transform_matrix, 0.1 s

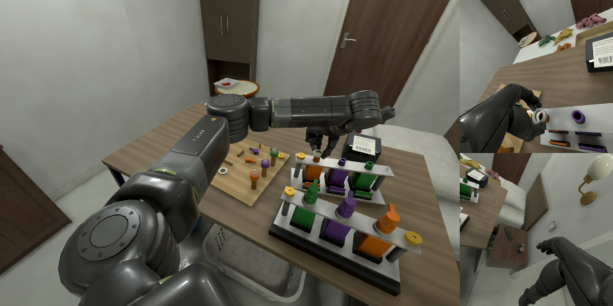R 365 -335 1190, 0 0 -100, 100 0 0, 96, tips 15 -12 123, 21 106 124, 4 106 125, -13 107 122, -28 104 102. L 593 309 996, 0 0 -100, -43 -90 0, 28, tips 15 -24 124, 23 -66 126, 7 -68 125, -10 -41 60, -21 -40 55. Base. Head 54 37. Camera 62 69 1397, 44 65 -62, 81 -59 -3
right matrix: 0.000 1.000 -0.003 0.365 1.000 0.000 0.003 -0.335 0.003 -0.003 -1.000 1.190; gripper: 0.096; thumb: 0.015 -0.012 0.123; index: 0.021 0.106 0.124; middle: 0.004 0.106 0.125; ring: -0.013 0.107 0.122; little: -0.028 0.104 0.102
left matrix: 0.902 -0.433 -0.002 0.593 -0.433 -0.902 -0.003 0.309 -0.001 0.003 -1.000 0.996; gripper: 0.028; thumb: 0.015 -0.024 0.124; index: 0.023 -0.066 0.126; middle: 0.007 -0.068 0.125; ring: -0.010 -0.041 0.060; little: -0.021 -0.040 0.055
base: 0.000 0.000 0.000
head: 0.942 0.647

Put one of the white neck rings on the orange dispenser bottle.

right matrix: 0.000 1.000 -0.002 0.365 1.000 0.000 0.003 -0.335 0.003 -0.002 -1.000 1.190
left matrix: 0.901 -0.433 -0.003 0.590 -0.433 -0.901 -0.002 0.311 -0.001 0.003 -1.000 0.996; gripper: 0.013; thumb: 0.015 -0.030 0.123; index: 0.023 -0.064 0.125; middle: 0.007 -0.066 0.125; little: -0.021 -0.041 0.054
